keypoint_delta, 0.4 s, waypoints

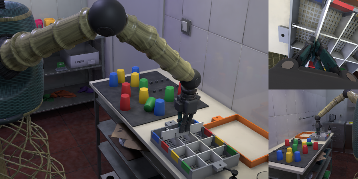R 222 760 1193, -5 100 -2, 46 0 -89, 3. Base. Camera 841, 0 44 90, 100 -1 0

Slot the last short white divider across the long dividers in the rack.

R502512500502500496498500504 B500500500
